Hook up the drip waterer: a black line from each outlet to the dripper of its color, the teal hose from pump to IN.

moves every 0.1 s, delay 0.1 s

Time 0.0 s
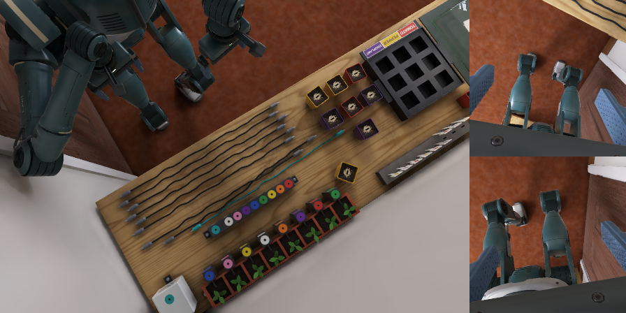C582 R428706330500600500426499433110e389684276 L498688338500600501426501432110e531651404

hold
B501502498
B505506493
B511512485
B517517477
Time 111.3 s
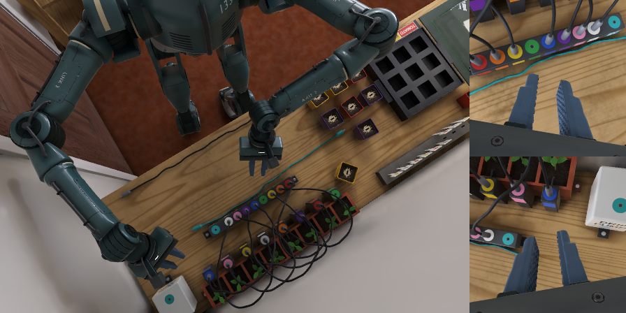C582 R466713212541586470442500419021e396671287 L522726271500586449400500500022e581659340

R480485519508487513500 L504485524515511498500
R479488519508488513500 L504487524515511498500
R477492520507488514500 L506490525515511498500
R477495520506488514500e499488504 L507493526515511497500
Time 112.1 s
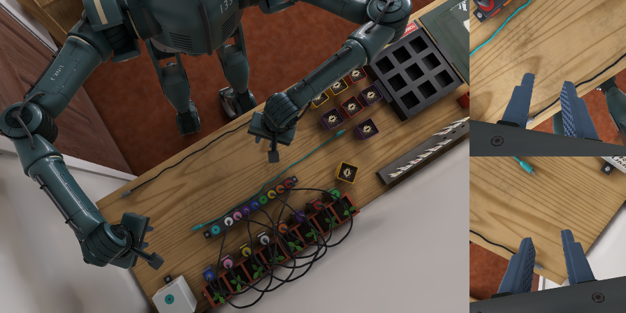C582 R447706229509600498475500403029e396662289 L527718293497600491405500533030e585655346

R477511520503488515500 L509505526514511494500
R477512519502488515500 L509507526514510493500
R478515518501488515500 L509509526514510492500
R480516517501488515500 L509509525513511492500
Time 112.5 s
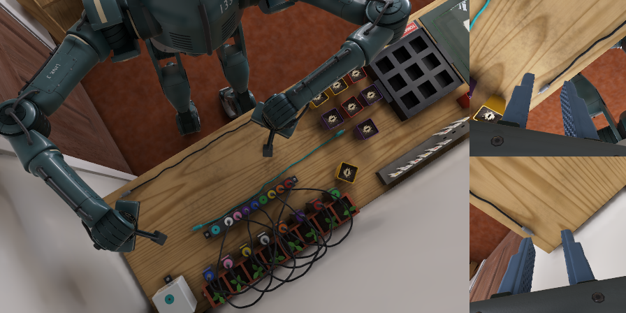C582 R437711238486599501494500400029e393662290 L531720304506599512412500547030e585655346

R481518517500488515500 L509511524512511492500
R482520516499488515500 L508513525512510492500
R482522516499488515500e493502504 L508514524512510491500e491501491
R483523515498488515500e494502503 L508515523512511490500
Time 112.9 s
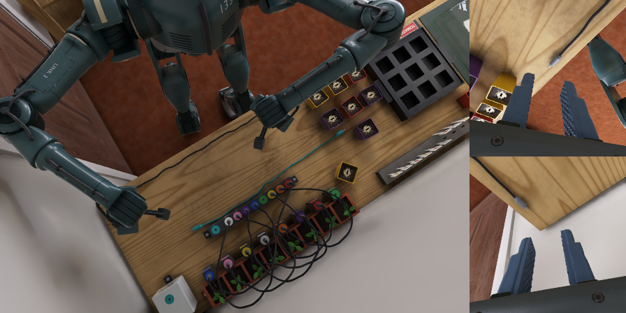C582 R429719245465594495512500401029e389664292 L534725315521594528420500560030e583656343

R484524514497488515500e495504502 L508517522511511490500
R485525513497488514500 L507518521511511490500
R486525512496488514500 L507520520511511489500
R486526512495488514500 L506521519510510488500
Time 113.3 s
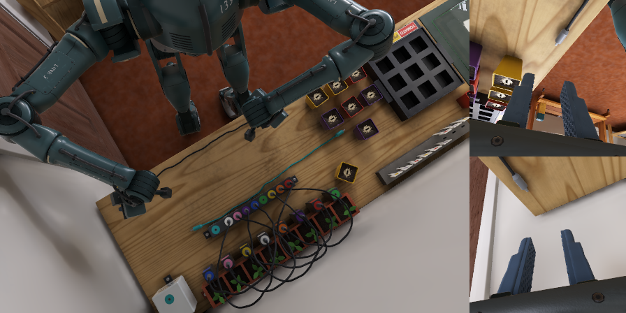C582 R422730251447583483530500405029e386665293 L538732324540584538431500573030e578658338

R487527511495488514500 L505523517509510488500
R488529510495488513500 L505524516509511489500
R491532508495490511500 L504528513507509490500
R492534507495492508500e509513493 L504530510505507492500
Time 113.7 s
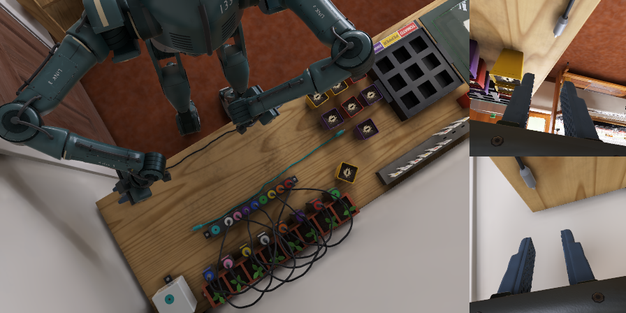C582 R416742255436570467546500411029e386670292 L540742331559570541444499583030e570664331

R495529505497495505500 L502527506503504495500
R498521503 L501520503
R499511501 L500511501
R500504500500500500500
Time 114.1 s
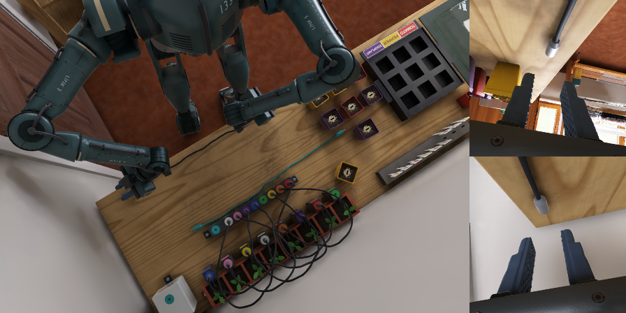C582 R414753257434564461551500414029e390675289 L541752334565564540448500585030e565673326

hold
hold
R501507499500500500489 L501507499500501500489
R501514498 L502514497e495506497
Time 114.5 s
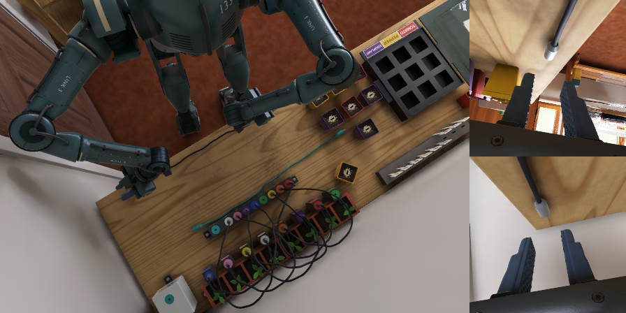C582 R415753257434564460551500414029e390675289 L541753334565564540448500585030e565673326

R501517499501499500500 L502518497
R501516500e503512498 L501517498500500501500
R500513500e498513500 L500514500
R500510500e498513500 L500510500
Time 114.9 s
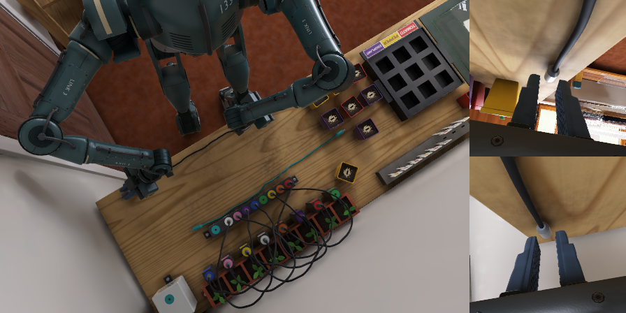C582 R415760257435564460552501415018e392679288 L542760333565565540448500586019e563677325

R500506500 L500506500
R500504500 L500504500
hold
hold
R500502500500500500481 L500502500500500500481
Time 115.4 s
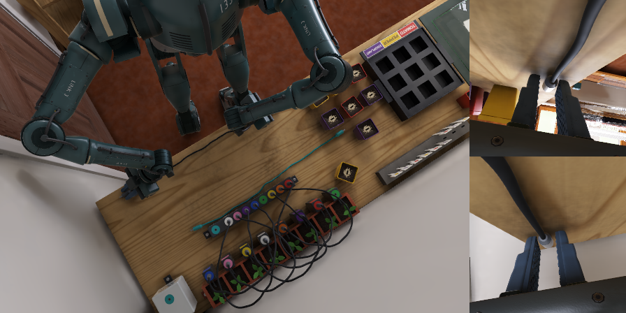C582 R415762257434564460552500415018e392682288 L542762333565564540448500586019e563679325

hold
hold
hold
hold
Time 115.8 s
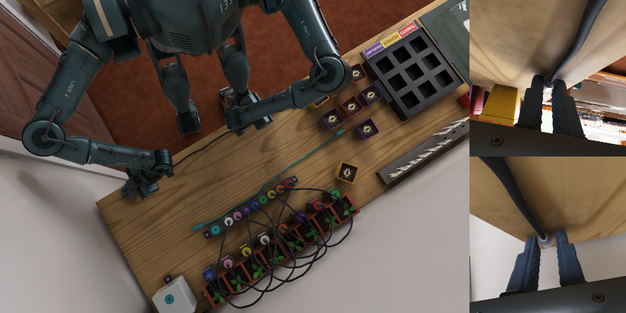C582 R415762257434564460552500415018e392682288 L542762333566564539448500586011e562679324

hold
hold
hold
R503489501502501497500 L499490498499499503500
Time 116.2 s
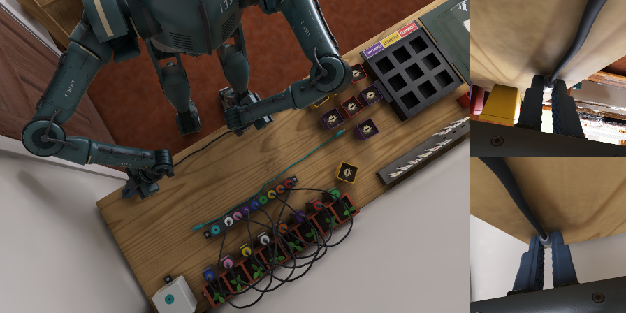C582 R415762257434564460552500415010e392682288 L542762333566564539449500586011e562679324

R508476502504503493500 L498478495497497507500
R516464501506506489500 L499468491493495510500
R522461501507507487500 L501465488491493512500
R525463500508508485500 L504466485491492513500
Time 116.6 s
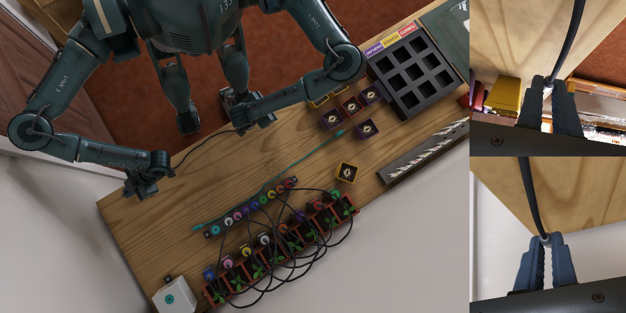C582 R420751257440574468547500412009e388678290 L541752330556574538444500583011e569672328

R527466499508508484500 L506468484491492513500
R529468498507508484500e502485501 L508471482490492513500e528479529
R531470498506508484500 L509473482489493513500
R532472498506508483500 L511473481489493512500
